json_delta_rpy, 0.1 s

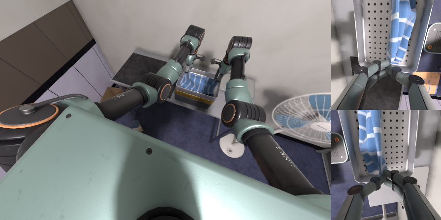R 690 -96 1044, 14 0 -99, 99 0 14, 0, tips 0 -8 144, 12 1 146, -12 2 146. L 691 97 1045, 14 0 -99, -99 0 -14, 0, tips 0 8 144, 12 0 145, -12 -2 145. Base. Camera 115 24 1573, 42 17 -89, 37 -93 0

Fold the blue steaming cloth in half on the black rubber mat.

{"right": {"position": {"x": 12.3, "y": -0.8, "z": -15.4}, "rotation": {"roll": -0.1, "pitch": -3.5, "yaw": 0.0}}, "left": {"position": {"x": 12.4, "y": 0.3, "z": -14.9}, "rotation": {"roll": -0.1, "pitch": -3.6, "yaw": 0.0}}}
